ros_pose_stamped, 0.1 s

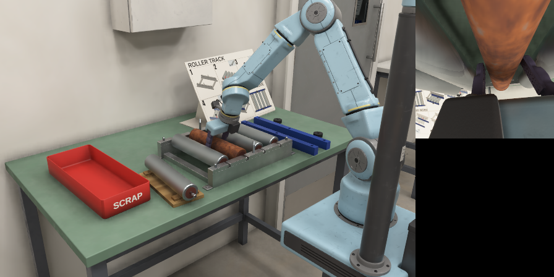R 541 105 64, 32 -1 -95, -1 100 -1, 58. Base. Camera -399 951 589, 71 -59 -38, -64 -77 -1
pose: {position: {x: 0.5405, y: 0.1052, z: 0.0636}, orientation: {x: -0.007, y: 0.987, z: -0.005, w: 0.160}}
gripper: {position: 0.0577}
base: {forward: 0.0000, left: 0.0000, turn_left: 0.000}

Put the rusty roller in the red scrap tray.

pose: {position: {x: 0.5405, y: 0.1052, z: 0.0546}, orientation: {x: -0.005, y: 0.987, z: -0.004, w: 0.161}}
base: {forward: 0.0000, left: 0.0002, turn_left: 0.000}
